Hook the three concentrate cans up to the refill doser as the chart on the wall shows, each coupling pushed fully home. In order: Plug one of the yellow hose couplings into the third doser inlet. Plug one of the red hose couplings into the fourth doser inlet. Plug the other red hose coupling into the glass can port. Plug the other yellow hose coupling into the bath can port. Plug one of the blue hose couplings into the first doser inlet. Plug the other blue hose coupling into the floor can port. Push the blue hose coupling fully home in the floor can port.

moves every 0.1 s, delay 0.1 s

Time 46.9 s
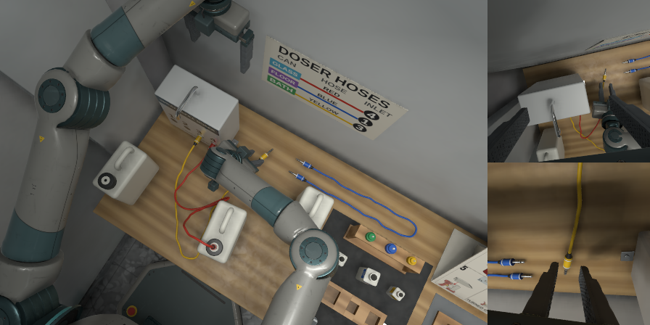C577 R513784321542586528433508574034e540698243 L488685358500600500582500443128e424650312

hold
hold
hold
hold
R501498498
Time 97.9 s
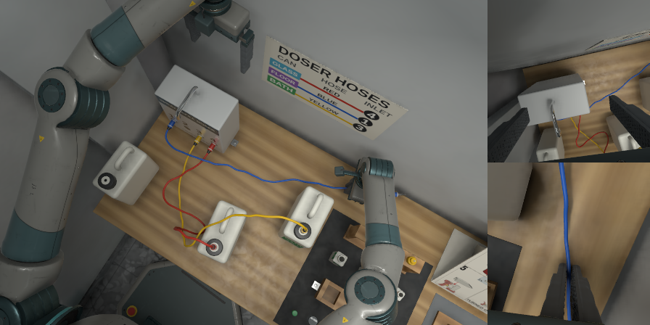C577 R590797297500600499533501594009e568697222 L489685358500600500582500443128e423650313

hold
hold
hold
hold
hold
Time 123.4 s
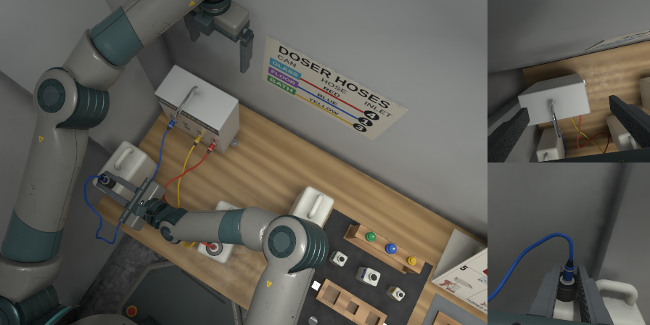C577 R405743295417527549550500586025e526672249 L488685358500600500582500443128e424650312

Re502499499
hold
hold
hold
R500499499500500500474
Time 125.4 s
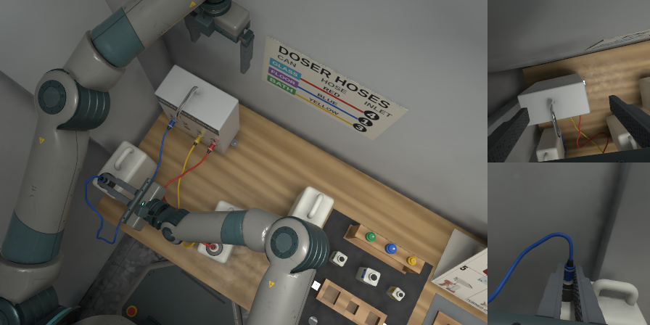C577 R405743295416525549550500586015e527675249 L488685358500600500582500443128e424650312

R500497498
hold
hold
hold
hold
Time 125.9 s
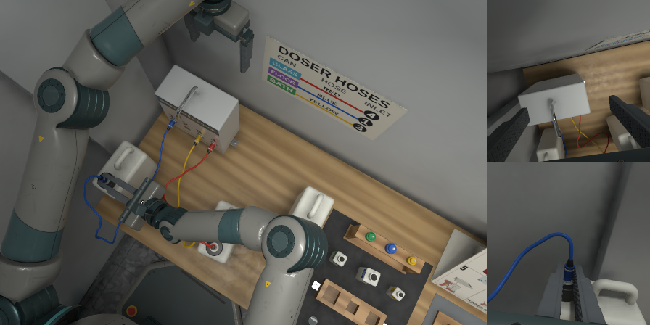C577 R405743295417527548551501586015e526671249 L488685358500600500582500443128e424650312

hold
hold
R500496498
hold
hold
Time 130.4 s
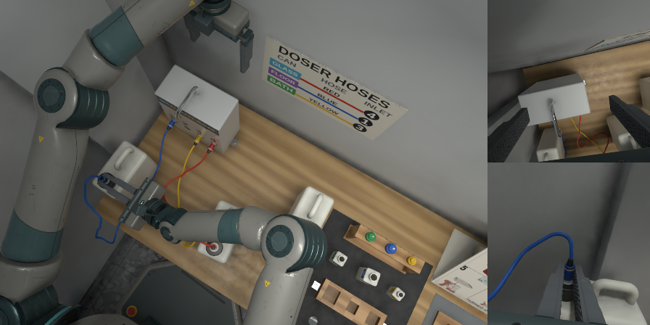C577 R405743295417527549551501586015e525671249 L488685358500600500582500443128e424650312

R500491498
R500483498
R500473498
R500465497
R498466496
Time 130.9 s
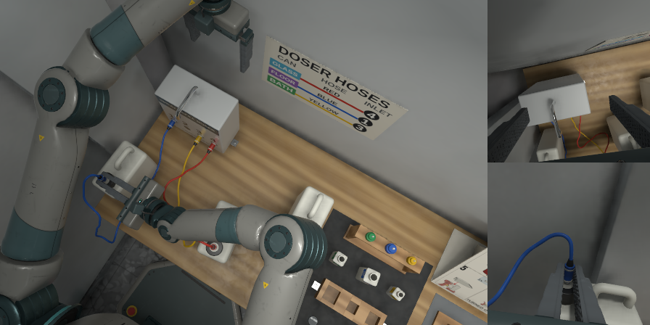C577 R405739295417528548550500586015e525667248 L488685358500600500582500443128e424650312

R497477495501500501500
R496488497
hold
R499497499
hold
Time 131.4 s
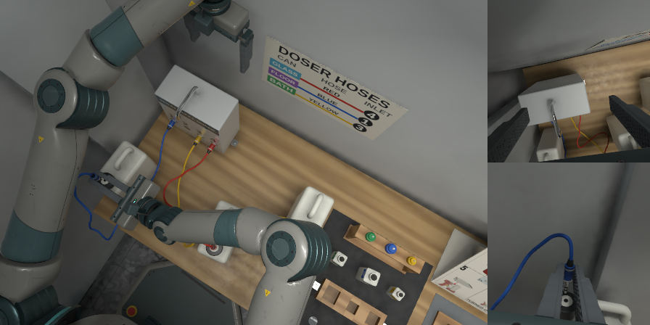C577 R404731295417527549551500586015e525661247 L488685358500600500582500443128e424650312

hold
hold
R501504499
R502509501
R502514501
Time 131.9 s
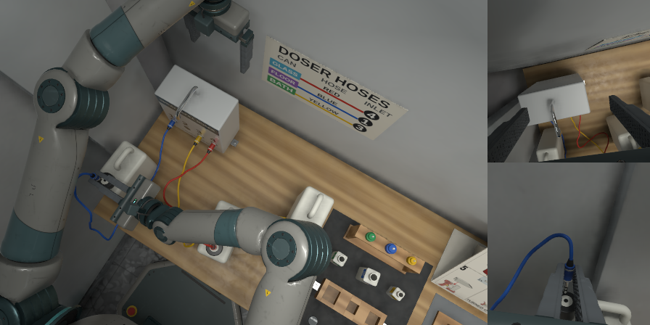C577 R404732294417527549550500586015e525661247 L488685358500600500582500443128e424650312

R502516501
R501516499e502517503
R500516499e501516503
R500519498e499518504
R499519499
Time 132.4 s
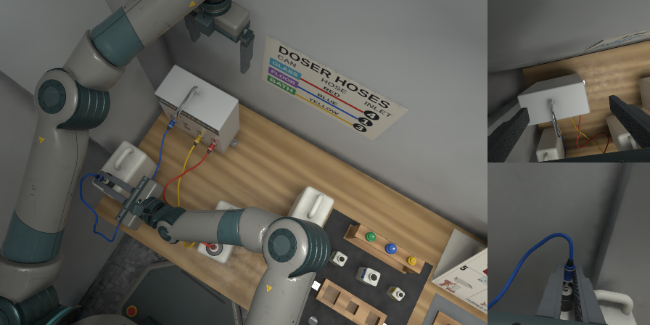C577 R405738295417526549551500586015e526667248 L489685357500600500582500443128e424650312

R500519498
R500519498
R500523499
R499524499
hold
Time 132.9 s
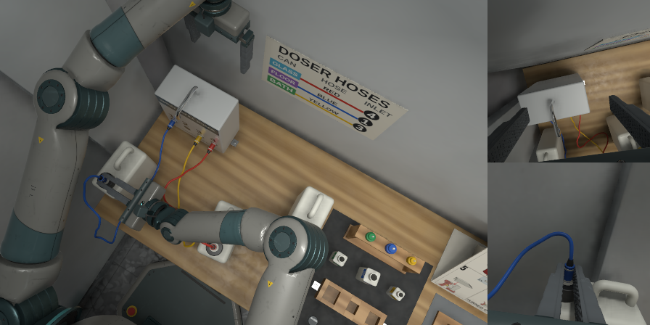C577 R405743295416524549551500586015e527674249 L488685357500600500582500443128e424650312

R499514499
R499507499
R499499499
R499498499
hold
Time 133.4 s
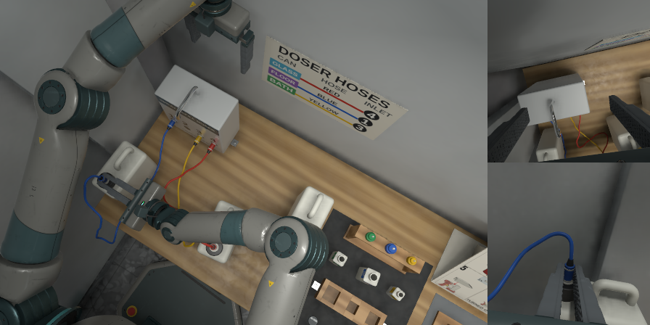C577 R405743295416524549551500586015e527676249 L489685358500600500582500443128e424650312

hold
hold
hold
hold
R500498498500500500511
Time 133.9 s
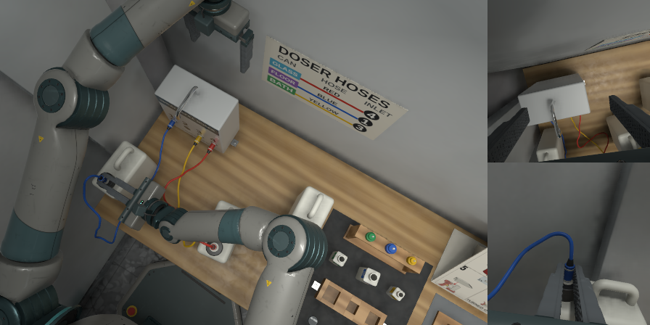C577 R405743295417526549551500586015e526673249 L488685358500600500582500443128e424650312

hold
R500499498
hold
hold
hold
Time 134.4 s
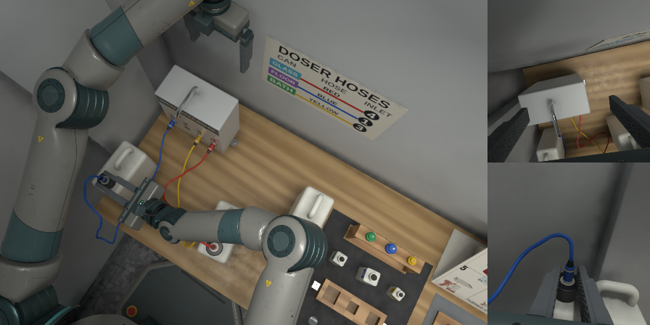C577 R404743295417526549551500586026e526673249 L488685358500600500582500443128e424650312

R501498498
R502497498e500496499
Re501496499
hold
hold
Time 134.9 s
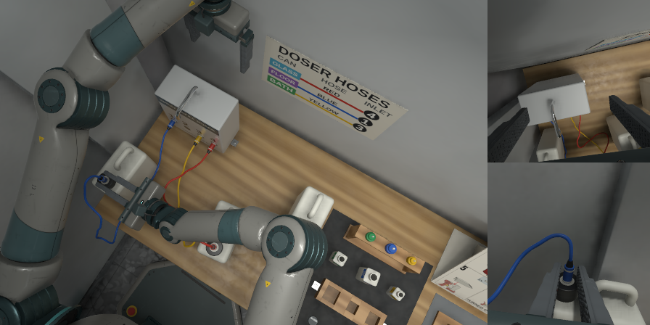C577 R405742295417526549551500586026e526671249 L488685358500600500582500443128e424650312

hold
R500499499500500500474
hold
hold
hold
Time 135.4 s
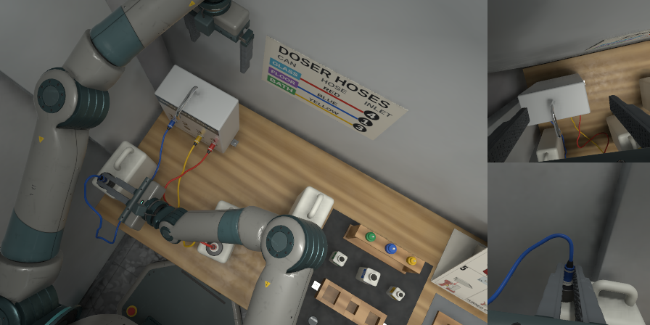C577 R405742295417526549551500586015e525671249 L488685358500600500582500443128e424650312

hold
hold
R500503498
R500508498
R500512498
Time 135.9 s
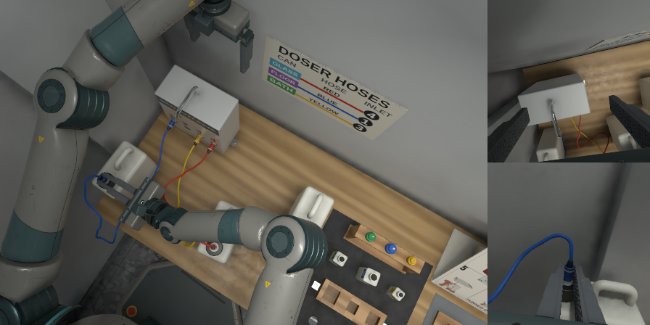C577 R405742295417526549551500586015e525671249 L488685358500600500582500443128e424650312

R500516499
R500517499
R500515499
R500507499
R500499499
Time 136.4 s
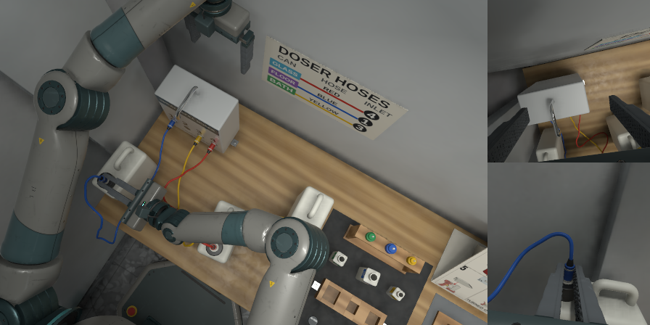C577 R405743295416522549551500586015e528677249 L489685357500600500582500443128e424650312

R500497499
hold
hold
R500497498
hold
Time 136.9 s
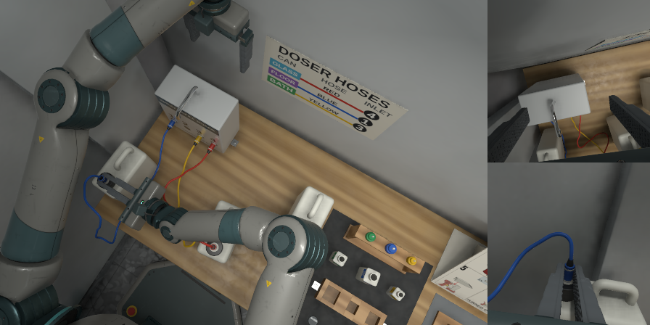C577 R405743295417526548550501586015e526672249 L488685358500600500582500443128e424650312

hold
hold
hold
R500496498
R501495498
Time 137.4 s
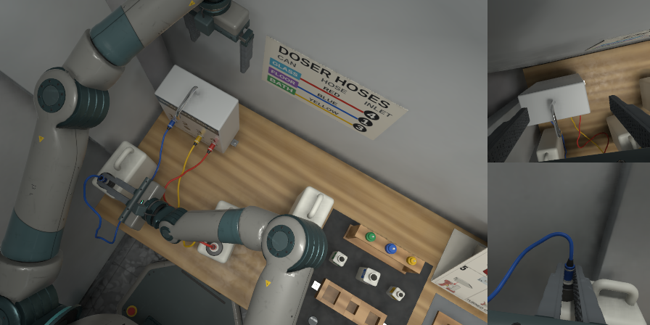C577 R405743295417527549551500586015e526672249 L488685358500600500582500443128e424650312

hold
hold
hold
R500495498501500501511
hold
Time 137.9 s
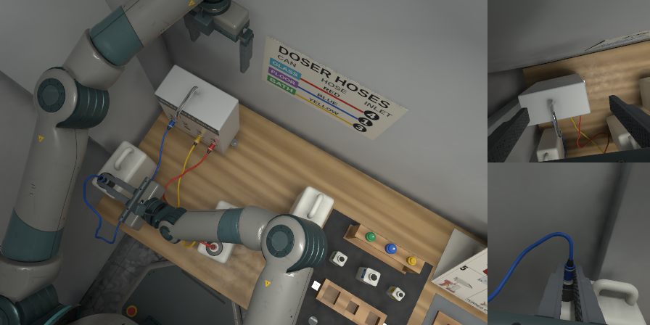C577 R405743295417527548550500586015e526671249 L488685358500600500582500443128e424650312

R501497498
hold
hold
hold
hold
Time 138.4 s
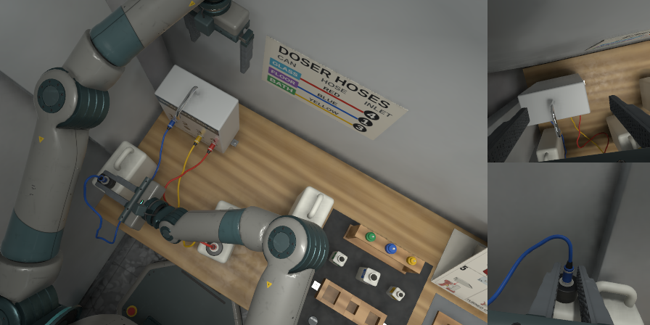C577 R405742295417526549550500586026e526671248 L488685358500600500582500443128e424650312

hold
hold
hold
R500500498
R500501498
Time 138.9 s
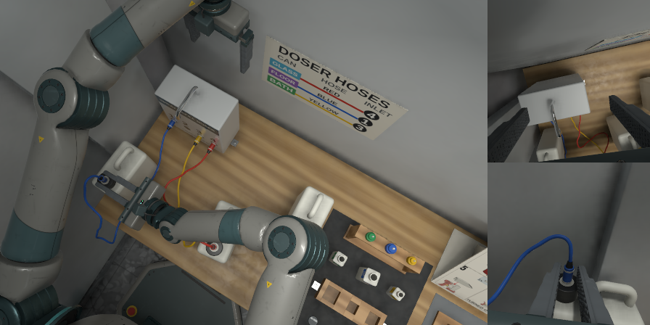C577 R405742295417526549550500586026e526671248 L488685358500600500582500443128e424650312

hold
hold
hold
R500499499500500499500
R499499499499500499500
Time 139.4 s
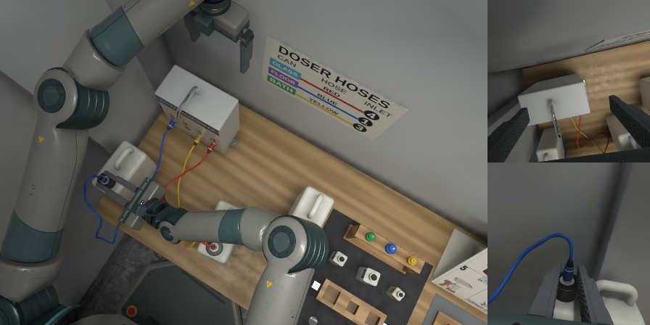C577 R405742295417526549550500586026e526672249 L488685358500600500582500443128e424650312

hold
hold
R500499498
hold
hold
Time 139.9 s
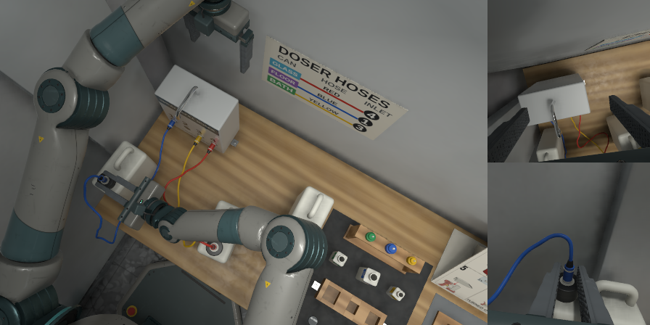C577 R405742295417527548550501586026e526671249 L488685358500600500582500443128e424650312

R500499498500500500474
hold
hold
hold
hold
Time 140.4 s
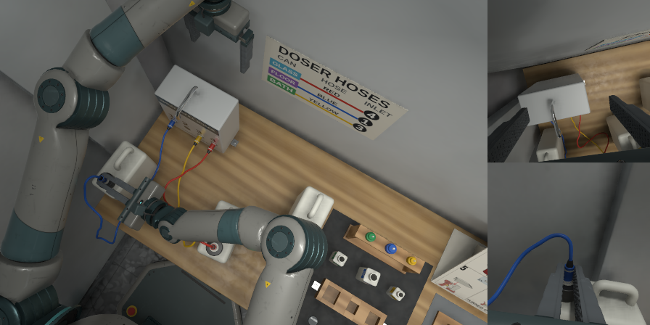C577 R405742295417527548550501586015e525671249 L488685358500600500582500443128e424650312

hold
R500503499
R500508499
R500512499
R500516499
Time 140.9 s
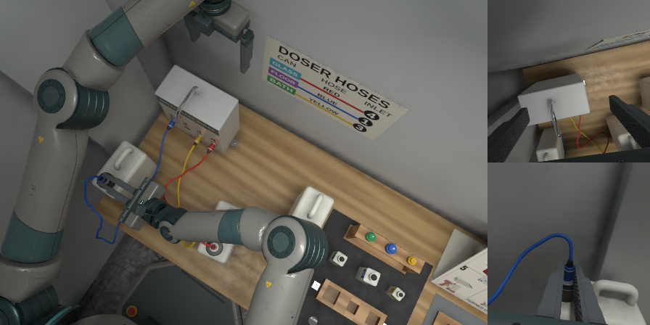C577 R405743295417526549550500586015e526672249 L488685357500600500582500443128e424650312

R500516499499500498500
R500515498
R500507498e493489501
R500500498
R500498498
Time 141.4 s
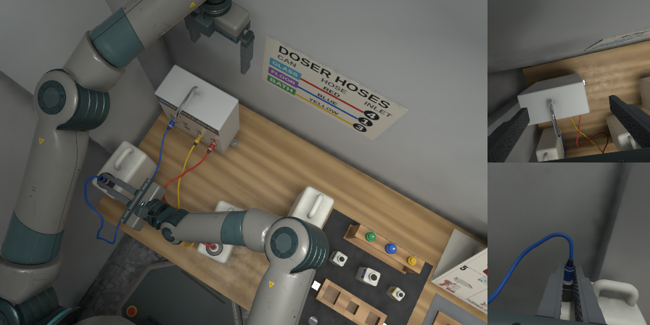C577 R405743295416524549551500586015e527676249 L489685357500600500582500443128e424650312

hold
hold
hold
hold
hold
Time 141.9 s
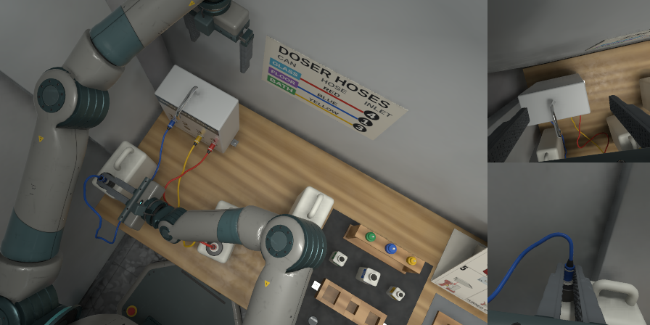C577 R405743295417527548550500586015e525671249 L488685358500600500582500443128e424650312

R501493498
R501488498
R501480498
R500473498
R500469498
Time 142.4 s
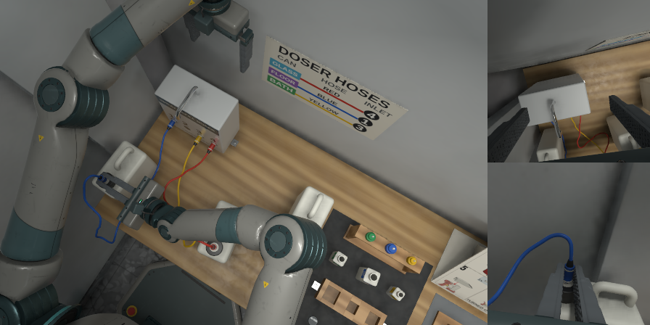C577 R405741295417529548550500586015e525668248 L488685358500600500582500443128e424650312

R500470497
R498480497
R496487497
R496492498
R497496497501501500500
